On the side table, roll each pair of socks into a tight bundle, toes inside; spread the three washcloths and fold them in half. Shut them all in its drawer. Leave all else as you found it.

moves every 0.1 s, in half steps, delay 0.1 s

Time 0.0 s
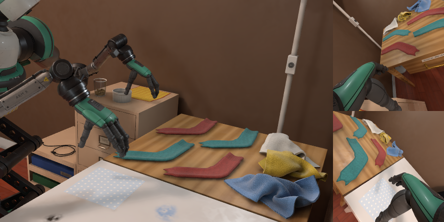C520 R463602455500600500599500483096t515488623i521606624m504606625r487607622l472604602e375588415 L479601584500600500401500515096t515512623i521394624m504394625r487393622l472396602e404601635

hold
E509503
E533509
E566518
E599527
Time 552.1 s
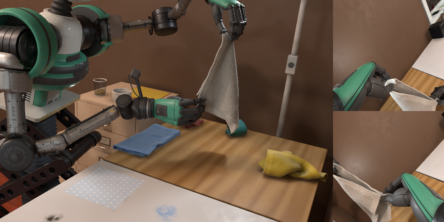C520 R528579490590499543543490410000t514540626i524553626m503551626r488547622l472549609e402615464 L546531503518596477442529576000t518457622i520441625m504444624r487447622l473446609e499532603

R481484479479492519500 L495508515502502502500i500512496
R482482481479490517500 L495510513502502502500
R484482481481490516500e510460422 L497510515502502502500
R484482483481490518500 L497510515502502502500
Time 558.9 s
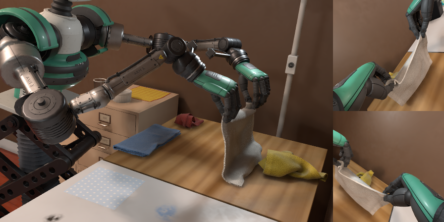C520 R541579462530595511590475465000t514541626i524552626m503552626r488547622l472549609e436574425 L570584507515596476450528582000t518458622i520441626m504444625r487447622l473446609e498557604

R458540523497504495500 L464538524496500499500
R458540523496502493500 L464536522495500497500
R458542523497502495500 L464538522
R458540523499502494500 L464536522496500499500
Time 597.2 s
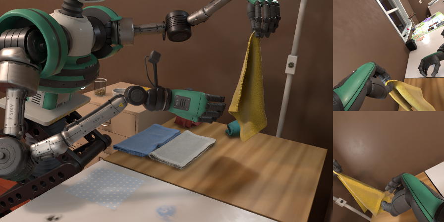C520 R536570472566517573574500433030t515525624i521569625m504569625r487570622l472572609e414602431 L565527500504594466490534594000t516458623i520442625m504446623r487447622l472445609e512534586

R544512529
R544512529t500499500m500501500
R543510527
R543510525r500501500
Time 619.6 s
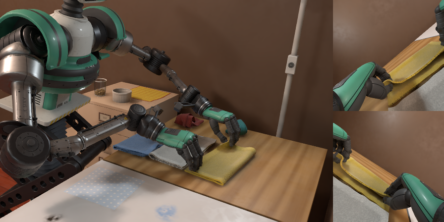C520 R528619471550586491578450462000t515536625i520553626m504548626r487547622l472549609e425593423 L559619513538586468434550555000t515457622i520442625m504445623r487447622l472445609e493576620

hold
R498498500 L495500503
R496498501498500499500 L491498506500498498500
R494498501 L487498507500496498500e494498508
R495500503 L487498507
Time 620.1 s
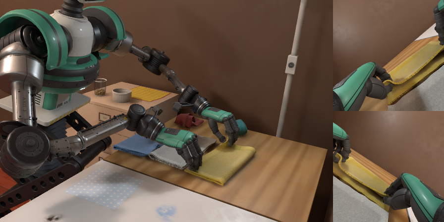C520 R528619471551586490578449462000t515536625i520553626m504548626r487547622l472549609e425592423 L558618514539586468433551555000t515457622i520442625m504445623r487447622l472445609e492576621

R497500503498500500500 L489498507498498499500
R497500503 L489500505498496499500
R499498502498500499500 L493500504
R498500500
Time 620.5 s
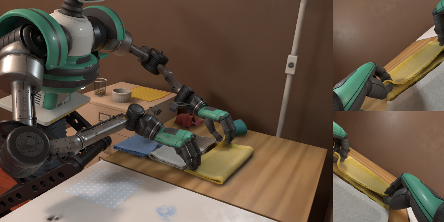C520 R527618471551585489577449463000t515536625i520553626m504548626r487547622l472549609e425593423 L556618515541585468433552552000t515457622i520442625m504445623r487447622l472445609e490576622

hold
hold
R500496500501500504500 L500496500503500503500t502485494
R499494502502500508500t502521493i501488496m500495497r500501500l500502500 L498494500506500507500t502491496i500508497m500501500r500498500l500498500
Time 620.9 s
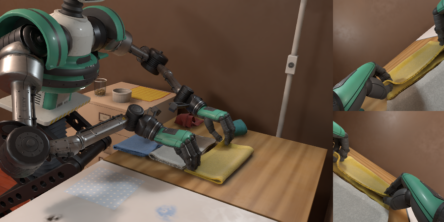C520 R527619471550586489578449463000t515536625i520553626m504548626r487547622l472549609e425593423 L556618515540586469432551553000t515457622i520442625m504445623r487447622l472445609e491576622

R499492502502500510500t501508497i501499498m500505498r500508500l500508500 L498494500508500508500t501502500i500502499m500496501r500494500l500494500
R498492500503498512500t500505499i501500499m500504499r500506500l500506500 L497494503506500509500t500508502i501498500m500495502r500492500l501493500
R498492500503498512500t500498499i500509500m501509499r500508500l500508500e513490493 L497494503506500509500t500514502i500492500m500490501r500489500l500493500
R499492502502500510500t500500499i500502499m500504500r500504500l500504500e513490495 L499494502506500509500t500510502i500495501m500496501r500496500l500496500
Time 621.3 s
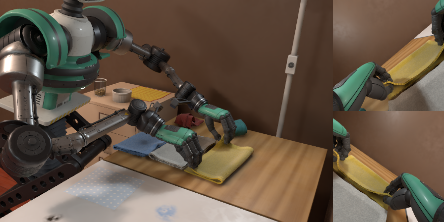C520 R526617472544589491582456463002t515538625i521556626m504554626r487553621l472555609e426592423 L555617516535589472429545555006t515462623i521441625m504441625r487441622l473439609e492573622

R499494502500500510500t500494499i499507498m500508499r500508500l501507500 L498494500506500509500t500510500i500493500m500493500r500493500l500492500
R498492500502498510500t500498500i499501499m500502500r500504500l500504500 L498492500506500507500t500502500i500499500m500498500r500498500l500496500
R498494500502498510500t500493500i500506500m500506500r500508500l500508500 L499494502508500506500t500506500i500494500m500493500r500493500l500492500
R496492501500500510500t500496501i500503501r500504500l500505500 L497492503508500508500t500502500i500498500m500498500r500497500l500497500
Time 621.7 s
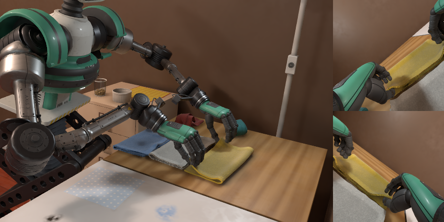C520 R526616472538592492585462463012t515534624i521561625m504561625r487560621l472562609e429590422 L554616516530592477427538557023t515472624i521434625m504434625r487434622l472432609e494570621

R491488504500500508500t500491500i500508500m500508500r500509500l500509500 L494488508506500507500t500507500i500493500m500493500r500493500l500493500
R485482506499500506500t500497500i500502500m500502500r500502500l500502500 L489482513503500503500t500502500i500498500m500499500r500498500l500498500
R481480507498500507500t500493500i500506500m500506500r500506500l500506500 L485480516503500503500t500507500i500494500m500494500r500494500l500494500
R479476507498500507500t500498500i500502500m500502500r500502500l500502500 L485476514t500502500i500498500m500498500r500498500l500498500
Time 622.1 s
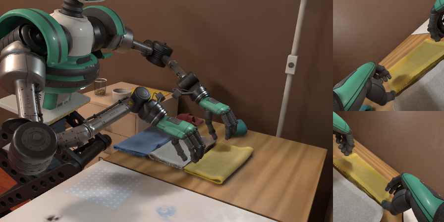C520 R523613473532594492587467463025t515527624i521567625m504567625r487567621l472569609e430590422 L552614518526594480426533558034t515477624i521429625m504429625r487428622l472426609e495568622

R482466502497496505500t500493500i500507500m500507500r500507500l500507500 L492464516501502504500t500506500i500494500m500494500r500494500l500494500
R482452494497492505500t500498500i500502500m500502500r500502500l500502500 L496452519503506503500t500502500i500498500m500498500r500498500l500498500
R483446490497490505500t500493500i500507500m500506500r500506500l500506500 L498444519503506503500t500504500i500496500m500496500r500496500l500496500
R481446490499488504500t500498500i500502500m500502500r500502500l500502500 L498444519503506503500i500498500m500498500r500498500l500498500
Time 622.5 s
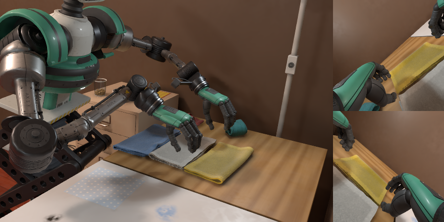C520 R519605473529595492589470467035t515522624i521572625m504572625r487573621l472575609e431587421 L551605522523595481426530561044t515482624i521424625m504424625r487423622l472421610e494563626

R482446492499488504500t500493500i500507500m500507500r500506500l500507500e498468476 L498444519503506503500t500503500i500497500m500497500r500497500l500497500e496464517
R484448492499490504500m500505500 L498448519500506502500
R490468494499494502500r500504500 L498468511500504502500
R496488499i500501500
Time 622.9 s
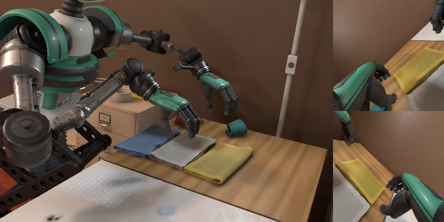C520 R515594471527596493593472475050t515515624i521579625m504579625r487579621l472582609e431581416 L550594526521596481429528564050t514485624i521421625m504421625r487420622l472418610e492555630

R500498500
hold
hold
hold
B497500500
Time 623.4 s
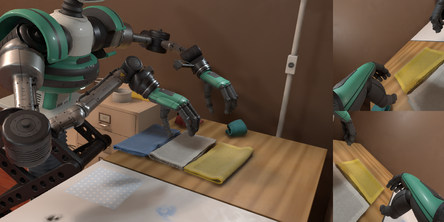C520 R515594471527596493593472475050t515514624i521579625m504580625r487580621l472582609e431581416 L550594526520596481429528564050t514485624i521421625m504421625r487420622l472418610e493555630

B487501501
B473502501
B460502502
B449503502
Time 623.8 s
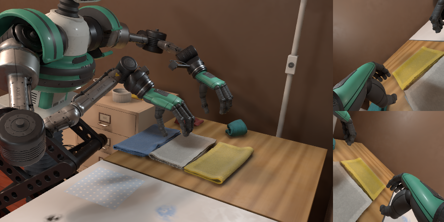C520 R509595474526596493593473475050t515514624i521579625m504580625r487580621l472582609e426581418 L544595528520596482428527564050t514485624i521421625m504421625r487420622l472418610e487556632

L494494501500500498500 B442503503
B439504503
B440503503
B444503503
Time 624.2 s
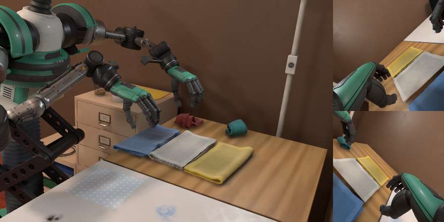C520 R482594484527596493593472476050t515514624i521579625m504580625r487580621l472582609e398581428 L516594539521596482428528563050t514485624i521421625m504421625r487420622l472418610e458555643

B451503503
B461503502
B474502501
B488500500
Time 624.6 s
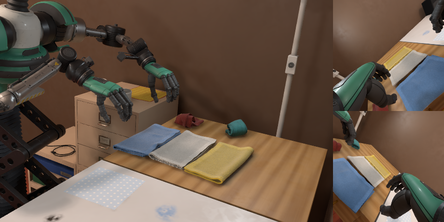C520 R466594491527596493593472476050t515514624i521579625m504580625r487580621l472582609e385581433 L500593546521596482428528563050t514485624i521421625m504421625r487420622l472418610e443555648

hold
L505504497
hold
hold
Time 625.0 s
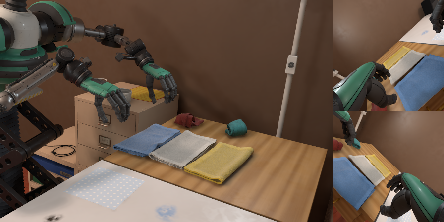C520 R466594490526596493593473476050t515514624i521579625m504580625r487580621l472582609e382581434 L500594546521596482427528563050t514485624i521421625m504421625r487420622l472418610e440556649

hold
hold
hold
hold
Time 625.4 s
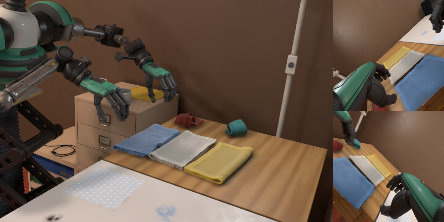C520 R465594491527596493593472476050t515514624i521579625m504580625r487580621l472582609e382581434 L499594546521596482428528563050t514485624i521421625m504421625r487420622l472418610e440555649

hold
E501501
E505512
E512530
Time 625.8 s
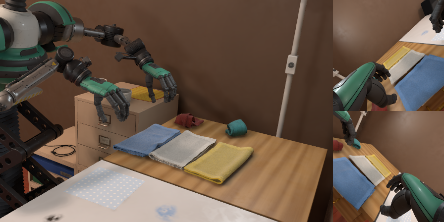C520 R465594491527596493593472476050t515514624i521579625m504580625r487580621l472582609e382581434 L499594546521596482428528563050t514485624i521421625m504421625r487420622l472418610e440555649

E517543
E515539
hold
hold
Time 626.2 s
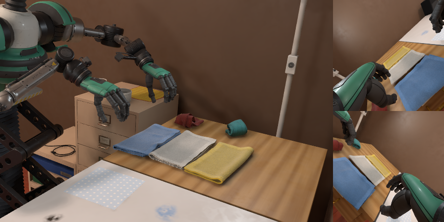C520 R465594491527596493593472476050t515514624i521579625m504580625r487580621l472582609e382581434 L499594546521596482428528563050t514485624i521421625m504421625r487420622l472418610e440555649

hold
hold
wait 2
L496502501t501499500m500501500r500501500
L476518500497498496500t501497500i500501500r500502500l501503500
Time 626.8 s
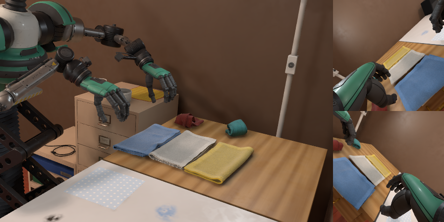C520 R465594491527596493593472476050t515514624i521579625m504580625r487580621l472582609e382581434 L499594546521596482428528563050t515485624i521421625m504421625r487420622l472418610e440556649

L453534499493496491500t501492500i500504500m500502500r500505500l501505500
L441540499490494489500t500497500i500505500m500504500l500503500
L441540499490494489500t500495500i500503500m500502500r500505500l500505500
L443542498492494489500t499499500m500502500r500502500l500501500
